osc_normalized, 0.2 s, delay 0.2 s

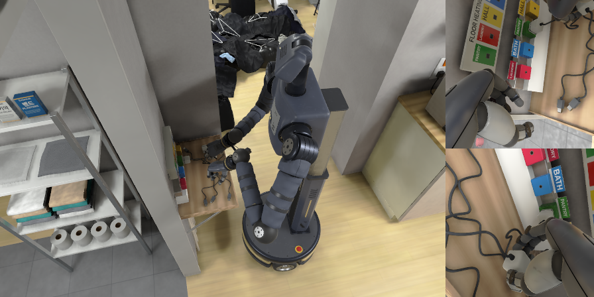R 404 -126 88, 16 -44 -88, 92 40 -3, 26, tips 15 28 124, 23 69 125, 5 69 125, -10 41 57, -22 41 52. L 392 114 205, 23 29 -93, -79 61 0, 15, tips 15 -26 125, 15 -68 125, 6 -44 74, -10 -40 66, -21 -39 60. Base. Camera 331 887 1385, 1 -63 -78, -100 5 -6

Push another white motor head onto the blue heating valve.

[0.010, 0.124, 0.026, -0.002, 0.009, 0.154, 0.76, 0.000, 0.000, 0.000, 0.000, 0.000, 0.000, 0.000, 0.000, 0.000, 0.000, 0.000, 0.000, 0.000, 0.000, 0.000, 0.000, 0.000, 0.000, 0.000, 0.000, 0.000, 0.68, 0.000, 0.000, 0.000, 0.000, 0.000, 0.000, 0.000, 0.000, 0.000, 0.000, 0.000, 0.000, 0.000, 0.000, 0.000, 0.000, 0.000, 0.000]
